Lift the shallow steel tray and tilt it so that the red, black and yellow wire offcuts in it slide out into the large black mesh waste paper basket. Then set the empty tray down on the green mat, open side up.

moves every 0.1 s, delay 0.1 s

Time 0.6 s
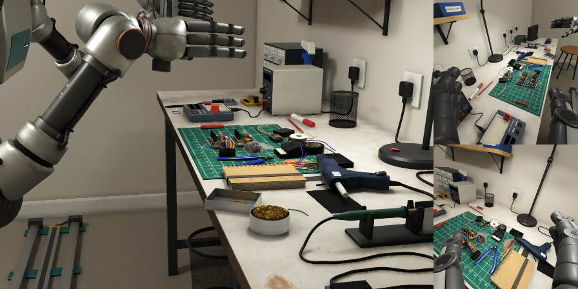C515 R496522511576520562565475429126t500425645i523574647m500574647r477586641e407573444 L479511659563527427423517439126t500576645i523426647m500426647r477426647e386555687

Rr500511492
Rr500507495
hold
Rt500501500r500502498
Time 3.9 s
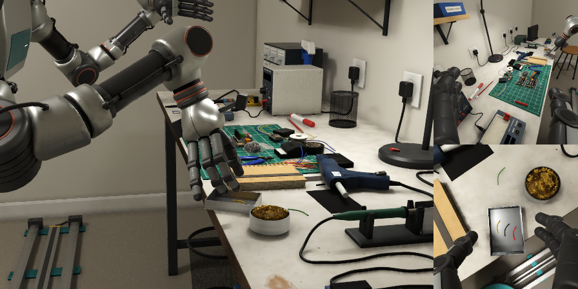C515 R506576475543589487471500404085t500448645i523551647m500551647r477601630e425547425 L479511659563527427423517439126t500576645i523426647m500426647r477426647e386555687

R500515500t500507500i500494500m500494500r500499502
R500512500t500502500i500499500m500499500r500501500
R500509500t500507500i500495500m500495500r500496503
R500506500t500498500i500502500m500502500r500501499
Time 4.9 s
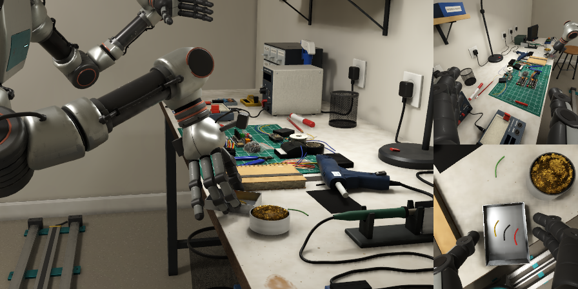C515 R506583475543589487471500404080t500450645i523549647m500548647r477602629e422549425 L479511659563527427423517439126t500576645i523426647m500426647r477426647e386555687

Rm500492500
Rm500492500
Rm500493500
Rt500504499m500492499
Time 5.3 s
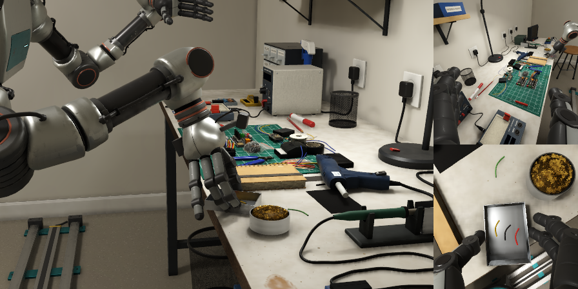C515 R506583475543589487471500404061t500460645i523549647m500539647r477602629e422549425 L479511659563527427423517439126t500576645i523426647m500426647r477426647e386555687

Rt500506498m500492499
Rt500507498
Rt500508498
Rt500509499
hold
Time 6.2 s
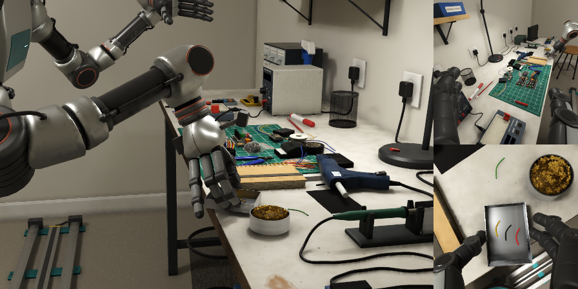C515 R506582475543589487471500404059t500463644i523549647m500540647r477602629e423549425 L479511659563527427423517439126t500576645i523426647m500426647r477426647e386555687

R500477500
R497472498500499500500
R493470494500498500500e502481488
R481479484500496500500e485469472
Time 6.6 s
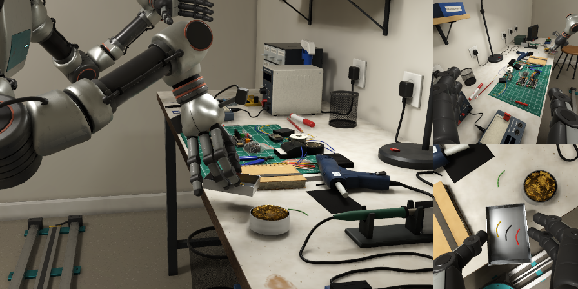C515 R505571474544589487472500404053t500466644i523549647m500537647r477602629e425545424 L479511659563527427423517439126t500576645i523426647m500426647r477426647e386555687

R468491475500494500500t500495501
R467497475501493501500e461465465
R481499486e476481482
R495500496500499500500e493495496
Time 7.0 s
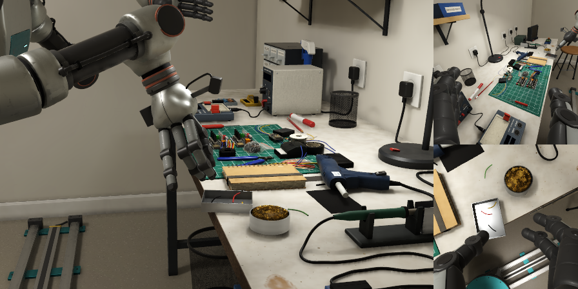C515 R493567465545589491480500402049t500464645i523549647m500532646r477602629e414531410 L478511659563526427423517439126t500576645i523426647m500426647r477426647e386555687

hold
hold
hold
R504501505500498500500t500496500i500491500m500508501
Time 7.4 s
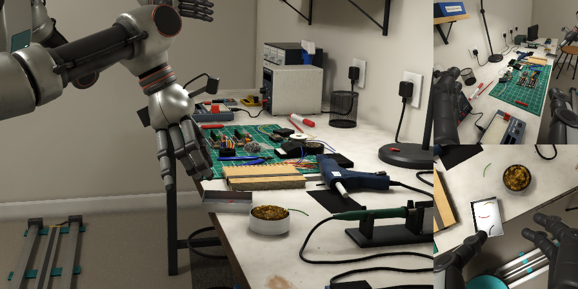C515 R493567465545589491481500402051t500463645i523549647m500532646r477602629e412529409 L479511659563527427423517439126t500576645i523426647m500426647r477426647e386555687

R510504511500495500500t500491500i500496500m500513501
R513506516500494500500t500486500i500503500m500518500
R514505518500493500500t500485500i500510500m500516500
R512504515500494500500
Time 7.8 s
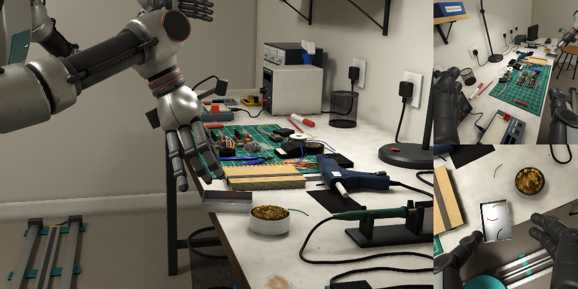C515 R498568471545589495489500401079t500451645i523549647m500548647r477602629e417535413 L479511659563527427423517439126t500576645i523426647m500426647r477426647e386555687

R508503510500496500500t500493500
R504502506500497500500
hold
hold
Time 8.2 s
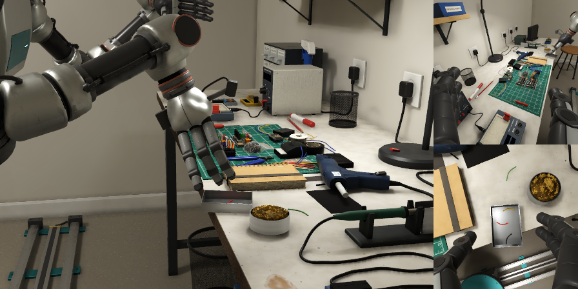C515 R501569474545589497494500400090t500445645i523553647m500553647r477602629e420537416 L479511659563527427423517439126t500576645i523426647m500426647r477426647e386555687

hold
R502505499t500504500i500498500m500499500
R504510499i500496500m500496500
R505514499
R505517499t500501500i500501500m500501500
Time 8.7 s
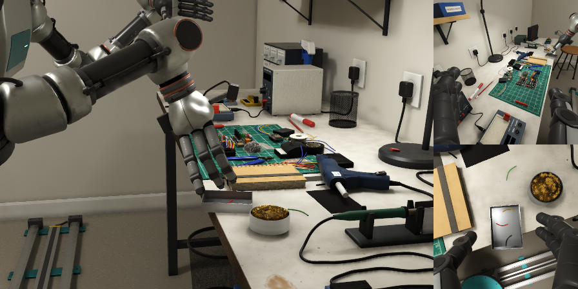C515 R501572474545589497494500400087t500447645i523552647m500552647r477602629e420538416 L478511659563527427423517439126t500576645i523426647m500426647r477426647e386555687

R503518499t500503500i500498500m500499500r500499501
R502517500t500499500r500501500
R501514500t500501500i500498500
R500511500t500507500i500494500m500494500r500497502
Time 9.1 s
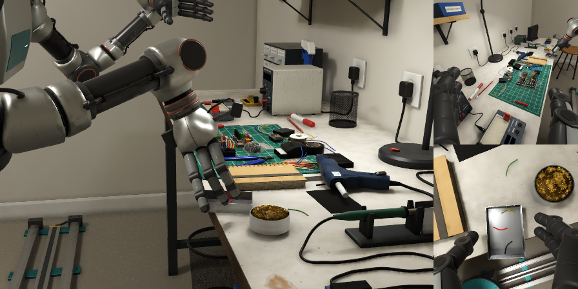C515 R503579474545589497494500400084t500449645i523550647m500551647r477602629e418541417 L479511659563527427423517439126t500576645i523426647m500426647r477426647e386555687

R499508500t500501500i500499500m500500499r500499500
R500505500t500506500i500496500m500496500r500499500
Rt500498500i500502500m500502500r500504496
Rm500501500r500507494
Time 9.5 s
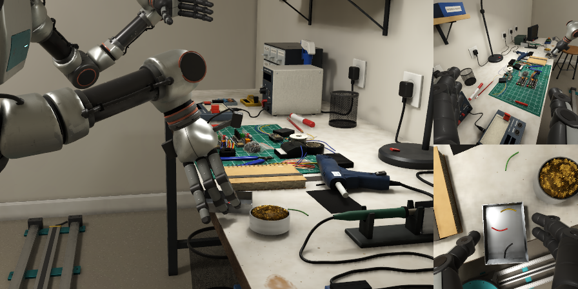C515 R503583473545589497494500400078t500452645i523547647m500548647r477598634e417542417 L479511659563527427423517439126t500576645i523426647m500426647r477426647e386555687

hold
Rr500504496
Rt500510500m500492500
Rt500512500
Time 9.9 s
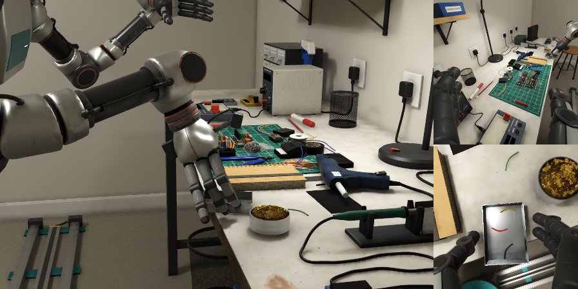C515 R503583474545589497494500400081t500450645i523548647m500549647r477603629e417542417 L479511659563527427423517439126t500576645i523426647m500426647r477426647e386555687

Rm500492500r500501499
Rm500492500
Rm500493500
Rt500503499m500493499
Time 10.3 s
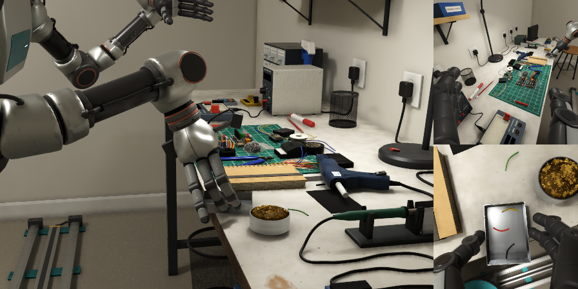C515 R503583474545589497494500400061t500460645i523548647m500540647r477603629e417542417 L479511659563527427423517439126t500576645i523426647m500426647r477426647e386555687

Rt500506498m500492499
Rt500507498
Rt500508498
Rt500509499
Rt500510500
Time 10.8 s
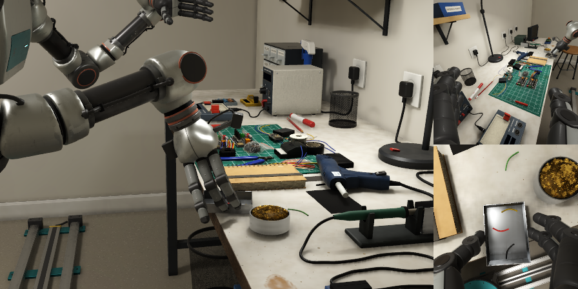C515 R503583474545589497494500400060t500462644i523548647m500539647r477603629e417542417 L479511659563527427423517439126t500576645i523426647m500426647r477426647e386555687

hold
hold
R500494500e500501501
R499487499
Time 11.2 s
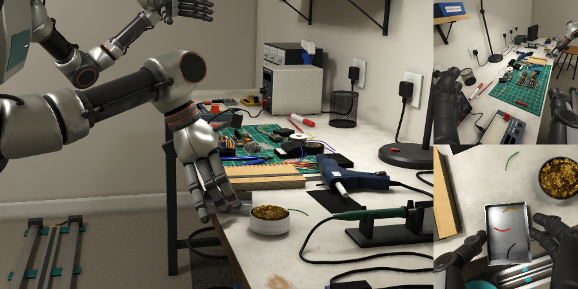C515 R503583473545589497494500400059t500464645i523548647m500541647r477603629e417542417 L479511659563527427423517439126t500576645i523426647m500426647r477426647e386555687

R499479500
R499473499
R494470494
R486472488
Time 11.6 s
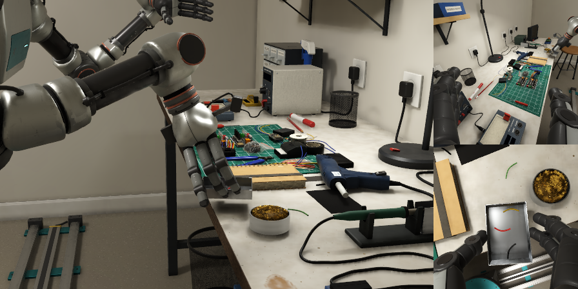C515 R502573473545589497494500400059t500464645i523548647m500541647r477603629e419537415 L479511659563527427423517439126t500576645i523426647m500426647r477426647e386555687

R476482480500501500500e478472478
R469494474e466456470
R471499476e466452473
R476499482e469477485
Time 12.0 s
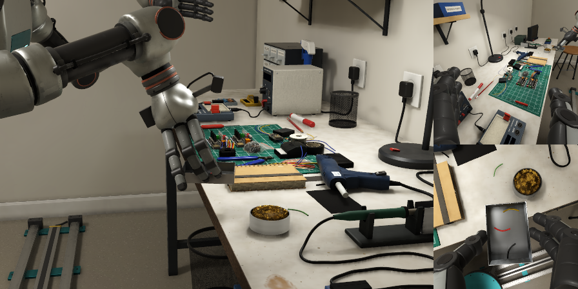C515 R493567465546589497493500400059t500464645i523548647m500541647r477603629e410525406 L479511659563526427423517439126t500576645i523426647m500426647r477426647e386555687

R478500484e467509496
R477501482e462524501
R477500480
R480499483
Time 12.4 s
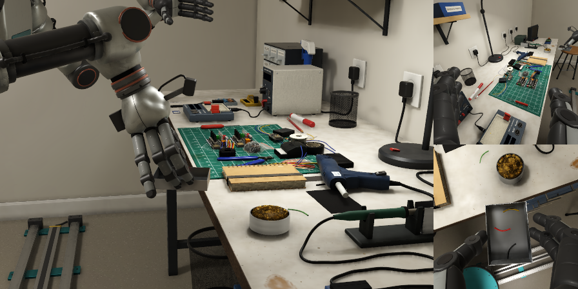C515 R483566457545589497493500400059t500464645i523548647m500541647r477603629e395524403 L479511659563526427423517439126t500576645i523426647m500426647r477426647e386555687

R484499486
R491500492
hold
hold
